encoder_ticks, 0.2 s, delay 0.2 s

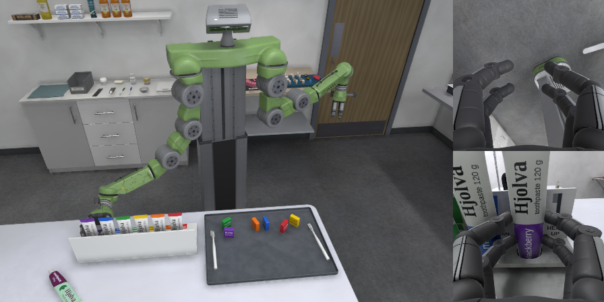R joints 71 4 29 48 114 -73 12, 469 -644 87, 99 -16 -1, -16 -99 -1, 36, tips 19 -26 146, 18 26 146, -18 25 146, -18 -24 146. L joints 102 1 93 21 67 -155 114, -15 647 187, 0 0 -100, 86 -51 0, 40, tips 18 28 147, 18 -28 147, -18 -28 146, -18 28 147. Torso joints 773. Base. Camera 1390 -365 1005, -81 21 -55, 26 97 -1
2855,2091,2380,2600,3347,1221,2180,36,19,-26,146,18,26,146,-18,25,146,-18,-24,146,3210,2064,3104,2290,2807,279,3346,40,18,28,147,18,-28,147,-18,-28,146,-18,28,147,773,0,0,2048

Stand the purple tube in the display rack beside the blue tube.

2855,2094,2379,2597,3348,1217,2181,43,19,-30,147,18,30,147,-18,28,146,-18,-27,146,3210,2065,3104,2290,2807,279,3346,40,18,28,146,18,-28,147,-18,-28,146,-18,28,146,774,0,0,2048
